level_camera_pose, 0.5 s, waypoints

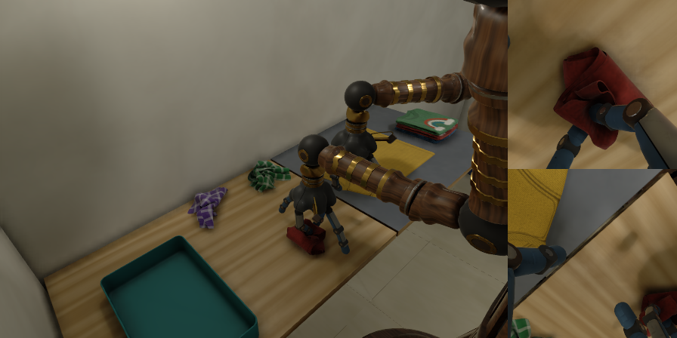R 259 654 863, -1 100 1, -75 0 -66, 89, tips 0 -54 179, 146 0 158, 0 54 179, -144 0 160. L 120 738 731, 0 100 0, -74 0 -67, 4, tips 0 8 176, 123 0 174, 0 -16 175, -123 0 173. Base. Camera 778, -4 57 82, 100 8 0
R565663466499600501425500434089t500500500i500500500m500500500r500500500 L530684433500600500426500433004t500500500i500500500m500500500r500500500 B500500500

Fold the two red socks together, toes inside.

R565663466500600500425500434089r497500497 L530684433500600500427500432093t500555500i523500484m500466504r477500484
